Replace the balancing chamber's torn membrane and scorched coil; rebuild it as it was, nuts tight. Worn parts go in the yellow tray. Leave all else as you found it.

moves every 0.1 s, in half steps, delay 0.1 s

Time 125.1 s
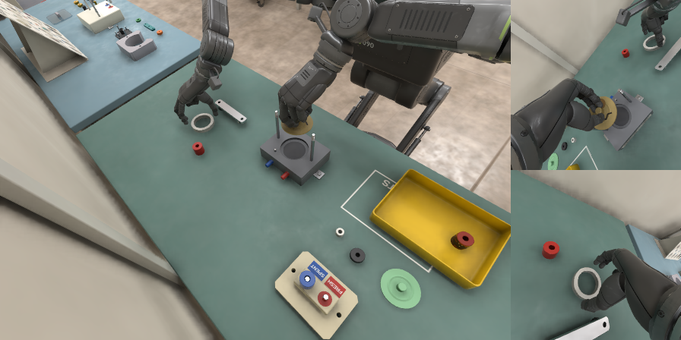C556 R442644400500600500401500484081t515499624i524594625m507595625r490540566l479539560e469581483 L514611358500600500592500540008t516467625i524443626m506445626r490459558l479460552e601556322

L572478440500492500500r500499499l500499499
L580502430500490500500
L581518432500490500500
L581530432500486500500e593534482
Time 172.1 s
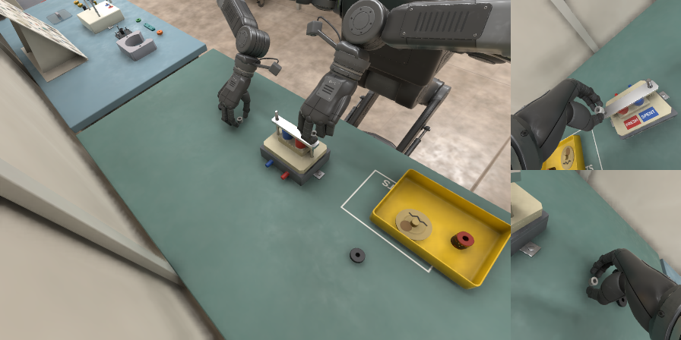C556 R473649399500600500427500432027t515526624i523568625m506567625r490540566l479539560e470585490 L522616349500600500573500569009t515466624i524441625m506443625r490458556l478458551e606554322

L503520500
L503524500t502490497i498508497r500499499
L503520500
L503512500
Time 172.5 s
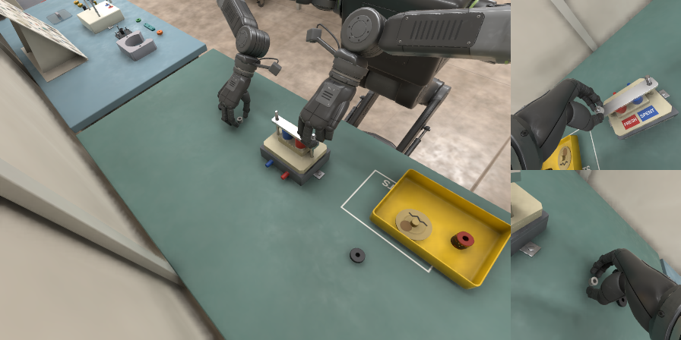C556 R473649399500600500427500432027t515526624i523568625m506567625r490540566l479539560e470585490 L522620349500600500573500569009t515466624i524441625m506443625r490458556l478458551e606555322

hold
hold
Rt500505500i500495500m500495500 Lt501494498i499504499m500502499
Lt499500500i500501500m500501500
Ri500495500m500494500 Lt500501500i500499500m500499500
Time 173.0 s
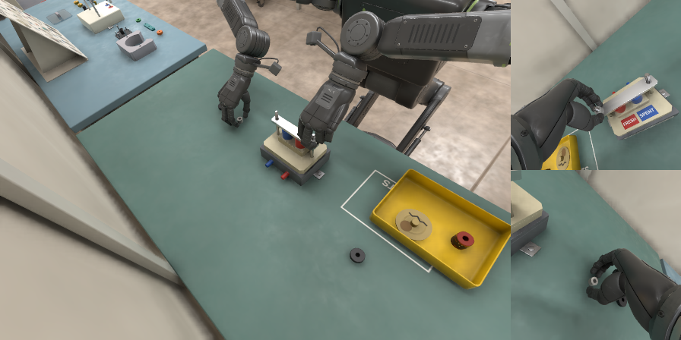C556 R473649399500600500427500432022t515528624i523566626m506565626r490540566l479539560e470585490 L522621349500600500573500569010t515467624i523441625m506443625r490457556l478458551e605556321

Rt500504500i500495500m500494500 L503496500t500501500i500498500m500498500
Ri500495500m500494500 L503484500t500502500i500498500m500497500
Rt500504500i500495500m500494500 L503470497t500503500i500497500m500497500
Rt500499500i500494500m500500499 L506466488t500508500i500491500m500489500r500500503l501502502
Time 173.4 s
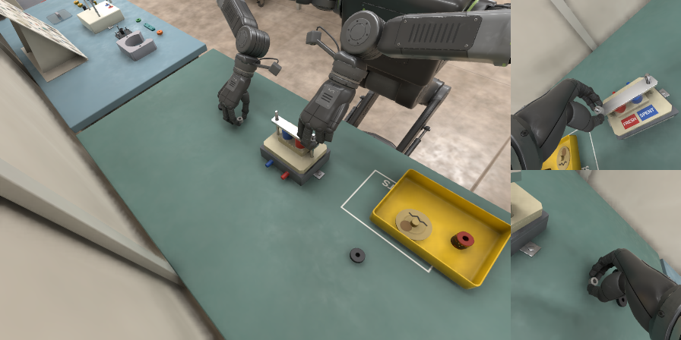C556 R473649399500600500427500432013t515531625i524559626m507559626r490540566l479539560e470585490 L522619349500600500573500569014t515469624i523439625m506440625r490457556l478458551e606555322

Ri500494500 L511474473t500510500i500489500m500487500r500501503l500501503e526494497
Ri500494500 L519496444m500490500r500502507l501502506e542510485
R503496497t500505499i500499499m500497499 L527520419r500501504
R503486497t501510498i499498499m500495499r500500498l500500498 L532538402l500500503
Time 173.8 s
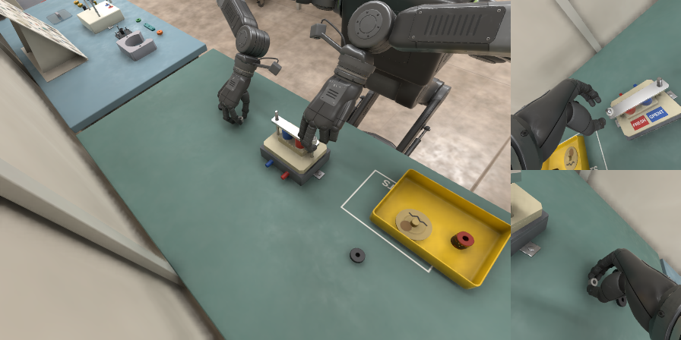C556 R473649399500600500427500432012t515529625i524554626m507559625r490540566l479539560e470584490 L524616343500600500573500569034t515478624i523429625m506428625r490459560l478460554e611555320

R506468495t501509498i499500499m500496499r500500497l501500497 L532544400r500500502l500500502
R517444486t501508498i499498499r500500497 L531548401
R531426472t500508498i499496498m499495498r500500497l501500497 L532550402r500500502
R546420458t500508498r500500497e501448448 L533550404r500500502l501500501e548538487
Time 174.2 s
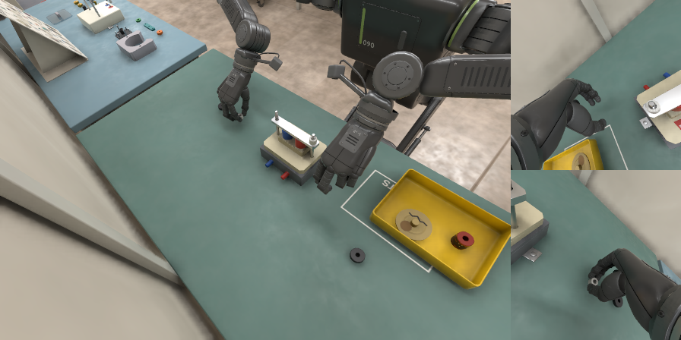C556 R475643397500600500427500432010t515532624i523555626m507559625r490540564l479539557e470582489 L530625322500600500573500569037t514480624i523428625m506427625r490459563l478461558e624566314

R552420450r500500497l500500498e504442435 L533552404
R557422446r500500497l500500498e509440428 L530550407
R559426445t500509498l500501498 L528550413r500501501
R560428444r500501497l500501498 L520538432
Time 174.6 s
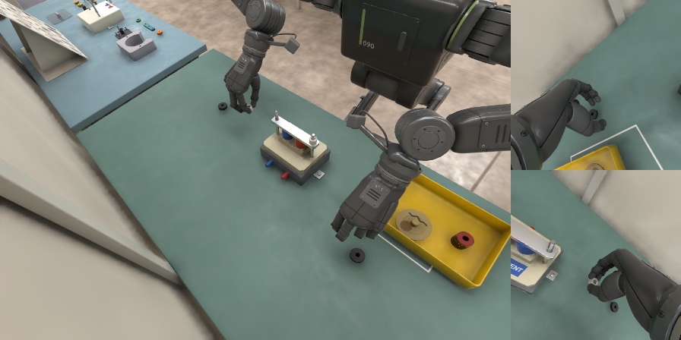C556 R485627387499600501427500432009t515532624i523555625m506558625r490540560l479539555e471570476 L537637301500600500573500568037t514480624i523428625m506427625r490459565l479461559e633574311

R560436444m500495498l500501498 L515528455499498498500
R559444445 L507510477
R551458451t500510497r499501499l500501499
R538480467l500501499
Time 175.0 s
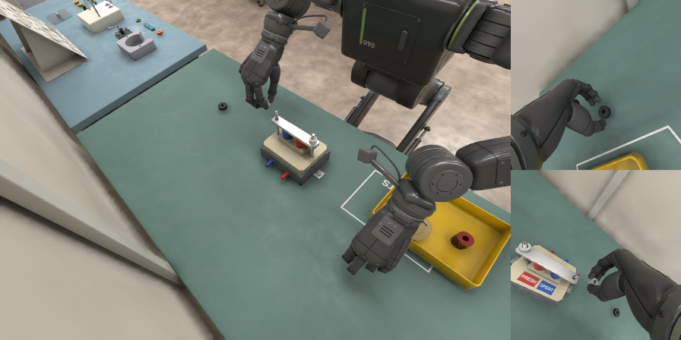C556 R498613375499600501427500432009t515532625i523555625m506558625r490541557l479540552e475560460 L540643290500600500572499569037t514480624i523428625m506427625r490460566l479461559e636578311

R520500484m500494498r500501499
R506506495r500501499l500501499e504496492
hold
R500498503
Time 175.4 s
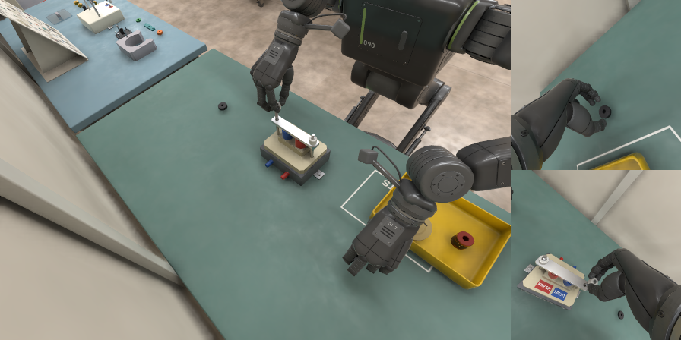C556 R503611369499600501427500432009t515532624i523555625m507558626r490542556l478542551e478558453 L540643290500600500572500569037t514480624i523428625m506427625r490460566l479461559e636578311

hold
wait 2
R498498504
L498496504
R499498506
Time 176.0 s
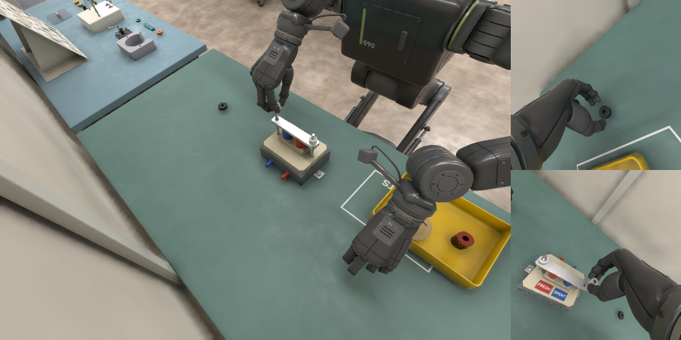C556 R503611369499600501427500432009t515532624i523555625m507558626r490542556l478542551e478557453 L540643290500600500572500569037t514480624i523428625m506427625r490460566l479461559e636578311

Rt500509497m499493496r500501500
hold
hold
R498502501t500508498i500498500m500495498 L499510506
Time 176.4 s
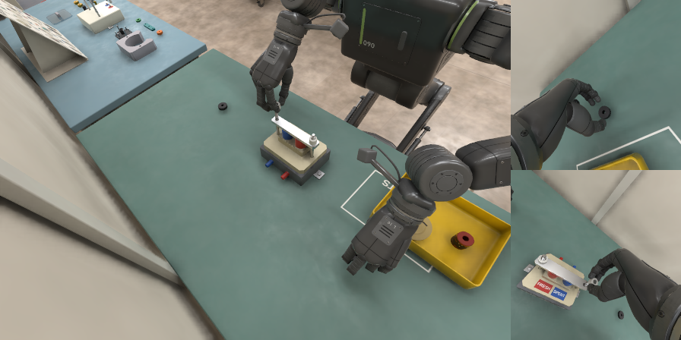C556 R503611370500600501427500432009t515532624i523555625m506558625r490543556l478542551e478557453 L540643290500600500572500569037t514480624i523428625m506427625r490460566l479461559e636578311

R497506503 L499524506
R497508503i500498499 L498530504500502500500
R498508501497500500500 L500524503
R500508503 L500512503
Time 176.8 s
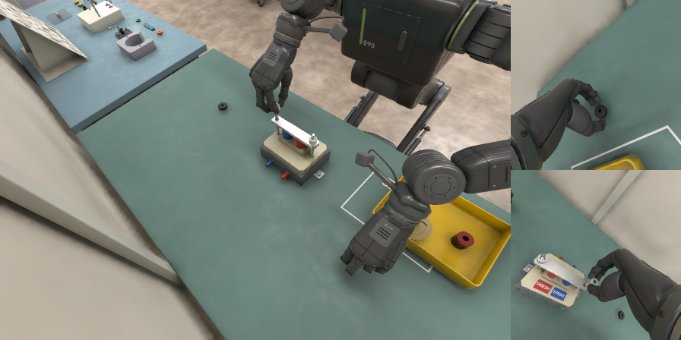C556 R502613370500600501427500432009t515532624i524555626m507558625r490543556l478542551e478558453 L540647291500600500573500569037t514480624i523428625m506427625r490460566l479461559e635580310

R500508503
R501508504
R501510502 L501498502
hold
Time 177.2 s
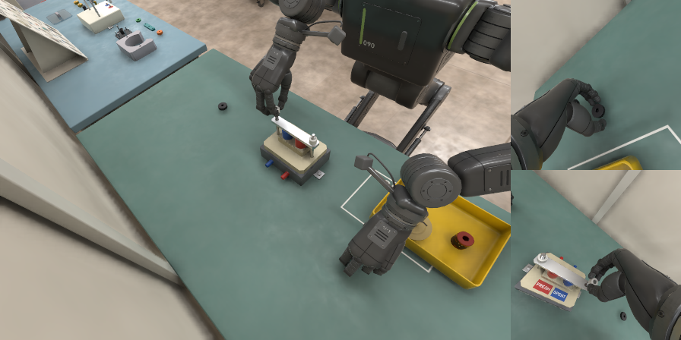C556 R502615369500600500427499432009t515532624i524555625m507558625r490543556l478542551e477559453 L540649291500600500573500568037t514480624i523428625m506427625r490460566l479461559e635581310

hold
hold
R500508503
R500520503
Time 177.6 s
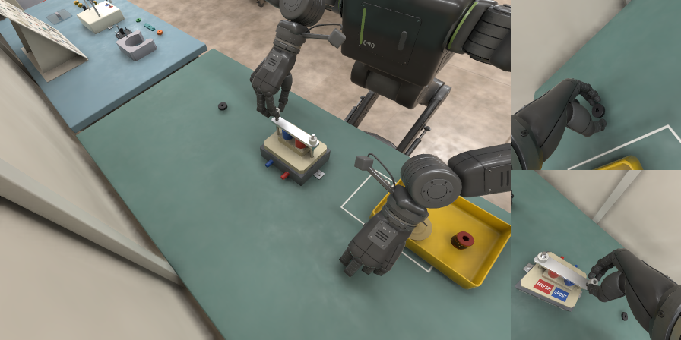C556 R502616369500600500427499432009t515532624i524555625m507558625r490543556l478542551e477560453 L540649291500600500573500568037t514480624i523428625m506427625r490460566l479461559e635581310

R500524503
R500520503
R501510504
hold
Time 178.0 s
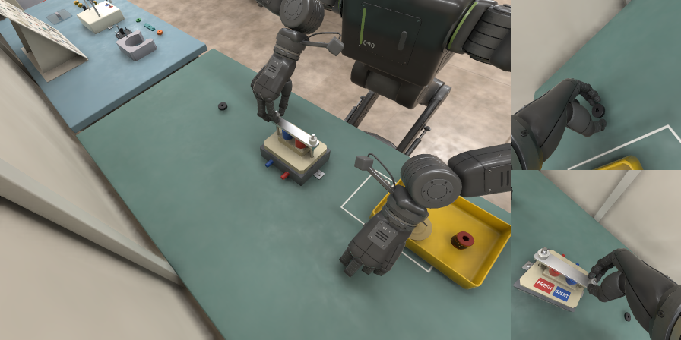C556 R502620369500600500427499432009t515532624i524555625m507558625r490543556l478542551e476562452 L540649291500600500573500568037t514480624i523428625m506427625r490460566l479461559e635581310

hold
R501498502
Rt499506499i500499500m500496498 Lt501497500i500503500m500502500
Rt500502499m500498499 Lt501495500i500505500m500505500
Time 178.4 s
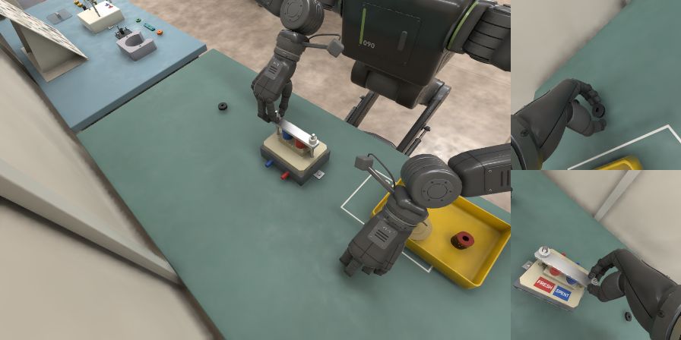C556 R502621369500600500427499432009t515532624i524555625m507558625r490543556l478542551e476562452 L540649291500600500573500568037t515480624i523428625m506427625r490460566l479461559e635581310

R500500503t500499500i500501500m500501500 Lt500495500i500505500
Rt500499500m500501500 Lt500495500i500505500m500505500
R500496503t500498500i500503500m500502500 Lt500496500i500505500m500505500
R500484503t500498500i500503500m500503500 Lt500499500i500505500m500505500
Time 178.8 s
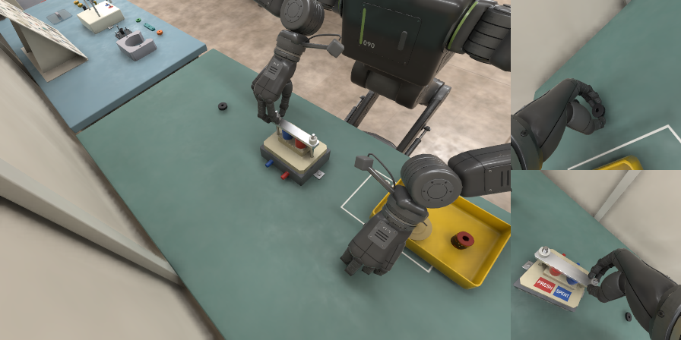C556 R502621369500600500427499432012t515530625i524555625m507559625r490543556l478542551e476562452 L540649291500600500573500568027t515474624i524433625m506432625r490460566l479461559e635581310

R500472503t500495500i500508500m500507500r500499501l500499501 Lt500496499i500502499m500501499
R496470508t500490500i500514500m500511500r500500503 Lt501487496i499504498m500504498r500499498l500500498
R487478516t500492500i500513500m500510500r500499504l501498505 Lt502478493i499507497m500507496r500500497
R471496534t500496500i500509500r500497504l501499503 Lt502478493i499510497m500509496r500500497l501500497
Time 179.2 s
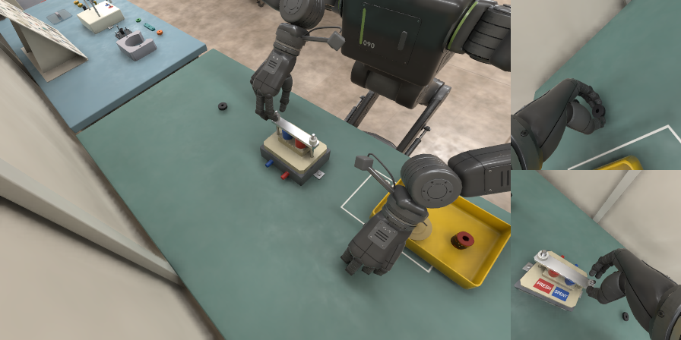C556 R502616370500600499427499432030t515523625i524567625m507568625r490542558l478541552e476560455 L540649290500600500573500568023t515473624i524435625m506434625r490460565l479461558e635581310

R452514552r500498506l501499506 L500494503t502480494m500510496r500500497
R440530566e477532583 L498486504i498511497r500500497l501499498
R434538571500498500500l500499504e481536592 L499474506498498501500r500500497l500500498
R434542574r500500502 L499470511498488501500r500500497l500500498
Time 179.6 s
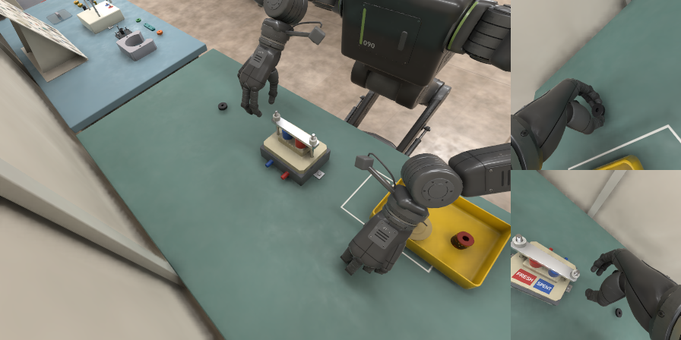C556 R493619379500600499427499432037t515521625i524573625m507572625r490540564l479540558e473564466 L540649291500600500573500568022t515472624i524435625m506434625r490460562l479460556e635580310

R434544574 L497470518500474500500
R434542571 L490468529500454500500r500499497l500499498
R434544571 L488466536500436500500e438464506
R434544571 L487464541500416500500e412456512
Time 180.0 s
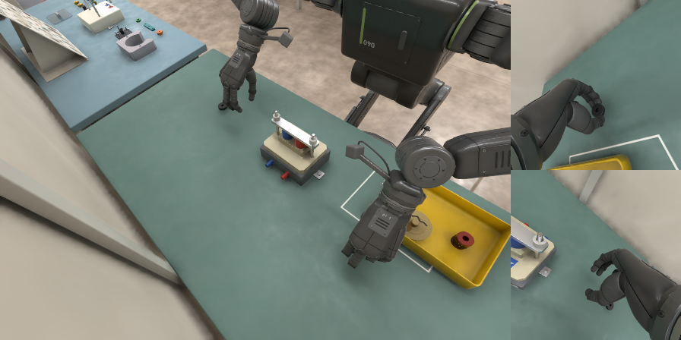C556 R478629394500600499427499431037t515521625i524573625m507572625r490540566l478539559e471575487 L539642294500600500558500581022t515472624i524435625m506434625r490460559l479460553e631577310

R434544571 L488460546502400499500r500499499l500499499e388456521
R437542569500500500500 L486458547500390500500
R443540564 L489462547499386498500
R459528545 L489466547500386497500r499499499l500500499e384476544
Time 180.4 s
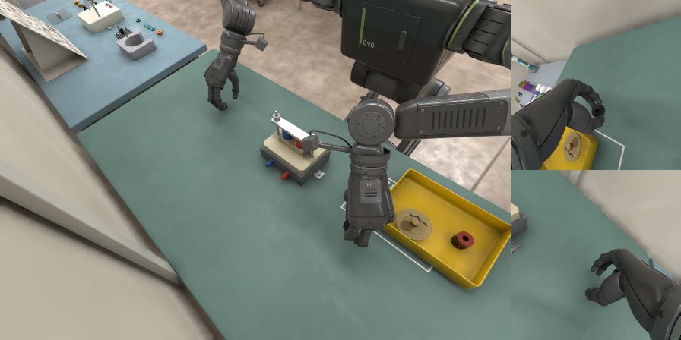C556 R464638409500600499427500431037t515521625i524573625m507572625r490540566l478539559e475585506 L536635303499600500494500600022t515472624i524435625m506434625r490459557l478459552e611568314

R474516528 L488466548502386499500e392458561
R489506512 L488464548502384499500e403458568
L488462548502384499500e418476561
R504498499 L489466547502386499500e433500544
